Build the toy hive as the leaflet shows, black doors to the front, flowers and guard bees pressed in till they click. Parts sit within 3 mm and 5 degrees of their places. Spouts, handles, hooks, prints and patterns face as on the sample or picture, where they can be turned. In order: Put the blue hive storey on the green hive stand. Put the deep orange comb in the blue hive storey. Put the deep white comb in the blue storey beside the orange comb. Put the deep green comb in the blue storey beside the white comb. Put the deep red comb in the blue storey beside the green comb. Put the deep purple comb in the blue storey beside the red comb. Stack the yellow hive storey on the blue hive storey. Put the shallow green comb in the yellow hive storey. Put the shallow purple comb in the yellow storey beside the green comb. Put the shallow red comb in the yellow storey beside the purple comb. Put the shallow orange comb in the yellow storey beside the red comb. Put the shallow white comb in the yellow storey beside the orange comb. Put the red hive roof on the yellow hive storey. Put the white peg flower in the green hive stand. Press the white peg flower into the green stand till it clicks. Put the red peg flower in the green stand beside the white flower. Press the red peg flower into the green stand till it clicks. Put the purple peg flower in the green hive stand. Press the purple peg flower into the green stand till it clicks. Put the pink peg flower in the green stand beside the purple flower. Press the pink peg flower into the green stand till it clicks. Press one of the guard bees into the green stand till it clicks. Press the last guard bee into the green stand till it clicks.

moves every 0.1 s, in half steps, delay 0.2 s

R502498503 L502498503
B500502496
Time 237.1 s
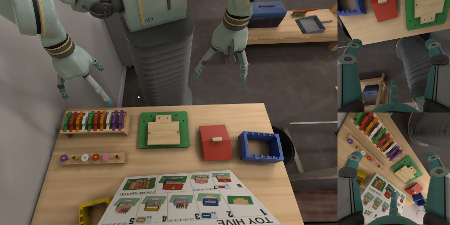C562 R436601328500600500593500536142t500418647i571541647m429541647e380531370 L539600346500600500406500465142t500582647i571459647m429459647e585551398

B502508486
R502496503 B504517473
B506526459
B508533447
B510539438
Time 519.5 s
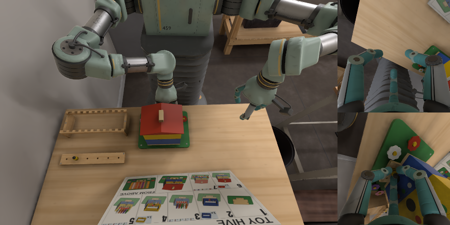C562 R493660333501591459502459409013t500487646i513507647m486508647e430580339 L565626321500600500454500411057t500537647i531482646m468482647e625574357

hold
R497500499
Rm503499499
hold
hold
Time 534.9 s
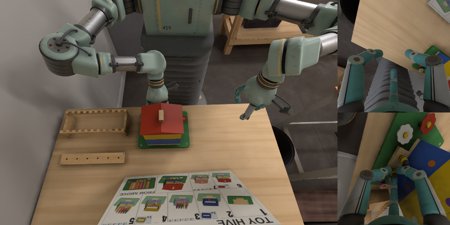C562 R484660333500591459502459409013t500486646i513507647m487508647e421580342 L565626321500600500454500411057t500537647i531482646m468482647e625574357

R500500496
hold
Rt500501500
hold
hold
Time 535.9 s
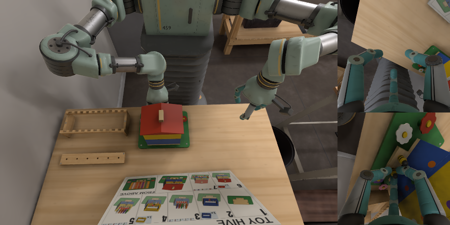C562 R484661332500591459502459409011t500487646i512507646m488507646e421580342 L565626321500600500454500411057t500537647i531482646m468482647e625574357

R498514501m518490489
Rt500511495i482488489
hold
R498508501
R498502501t500509496i482486487
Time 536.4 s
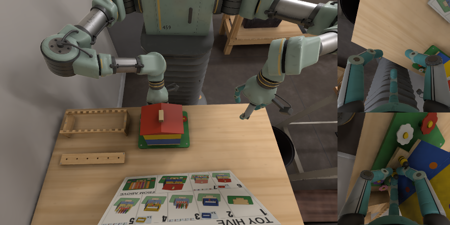C562 R484662332501591459502459409010t500490644i511509646m488508646e421581342 L565626322500600500454500411057t500537647i531482646m468482647e624574357

R498498501
R498496501
R498496501t500509496i481487487m520489488
hold
hold
R499496503t500508497i484489490m517491490
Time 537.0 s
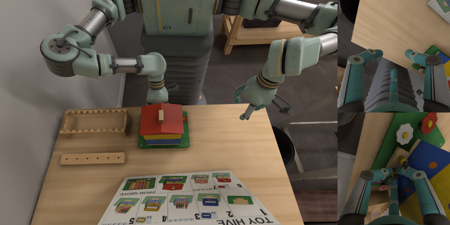C562 R484661332500591459502459409010t500489645i512508647m488508646e421581342 L565626321500600500454500411057t500537647i531482646m468482647e624574357

R499494503t500504499i488491493m513494493
R499492503t500502500i491493495m510496495
R499490503t500501500i492494496m508497496
R499490503t499500500i494496496m507498496
R499490503i494497497m506498497
Rt500501499i495498497m504498498
Ri496499498m502497499
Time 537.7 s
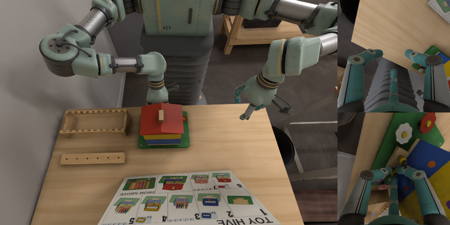C562 R484660332500591459502459409012t500486646i513507647m488508647e421580342 L565626321500600500454500411057t500537647i531482646m468482647e625574357

Rt500501500i498499499m501497500
hold
Ri499500500m501498499
hold
Rt500500499i499500500
Rt500500499m500499500
Rt500499500i500500499m499500500
Rt500498501i502501500m498501501
Rt500496501i503502500m497502500
Rt500497500
Ri502501500m498501500
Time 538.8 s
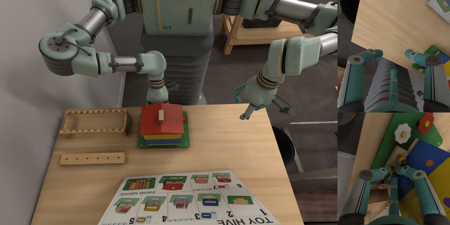C562 R485660332500591459502459409014t500484647i512507646m487509647e421580342 L565626321500600500454500411057t500537647i531482646m468482647e625574357

Rm499500500
R497494502
R499484505i501500500
R497470511502498499500t500496500i504502500m496502500
R496456528512498500500t500488500i512507500m489506500
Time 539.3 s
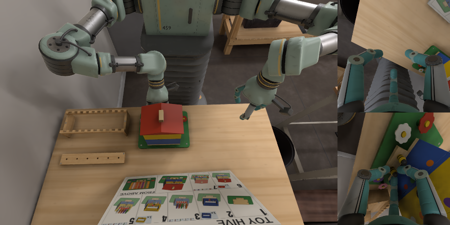C562 R484660332500591459502459409020t500482647i515509646m485510647e421580342 L565626321500600500454500411057t500537647i531482646m468482647e625574357

R489444548521500499500t500480500i518511500m482510500
R475424559523500500500t500479500i519511500m481510500
R460406566523500500500t500486500
R448392564521500499500
R441388566519500500500
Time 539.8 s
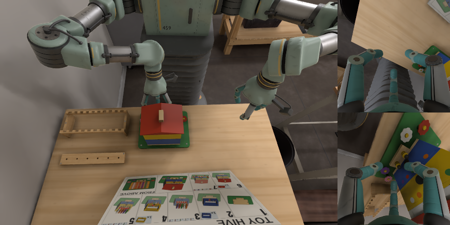C562 R482650339501595468502468405060t500461647i533519647m468519647e418574344 L565626321500600500454500411057t500537647i531482646m468482647e625574357

R441390561517500501500
R444396559517500501500
R456414547514500501500
R468438536
R482462520507500500500
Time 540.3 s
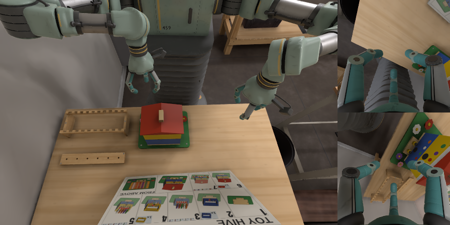C562 R472631350500598479502479402070t500457647i537522646m463521647e404559355 L565626322500600500454500411057t500537647i531482646m468482647e625574357

hold
hold
hold
hold
hold
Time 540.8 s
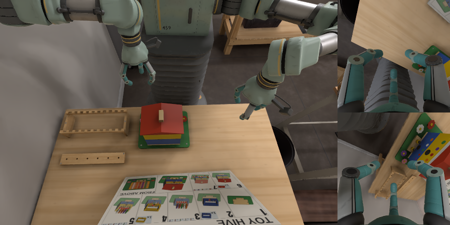C562 R468623354500599484502484401070t500457647i537522646m463521647e399554361 L565626321500600500454500411057t500537647i531482646m468482647e625574357

hold
hold
hold
hold
hold
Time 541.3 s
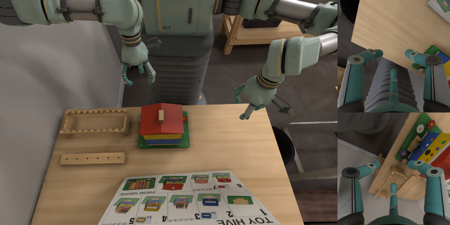C562 R468623354500599484502484401070t500457647i537522646m463521647e399554361 L565626321500600500454500411057t500537647i531482646m468482647e625574357

hold
hold
hold
hold
hold
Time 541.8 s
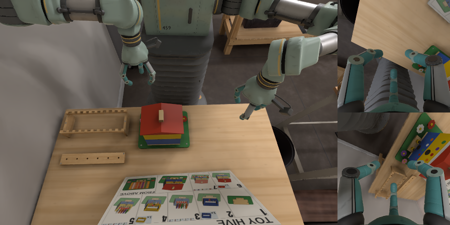C562 R468623354500599484502484401070t500457647i537522646m463521647e399554361 L565626321500600500454500411057t500537647i531482646m468482647e625574357

done
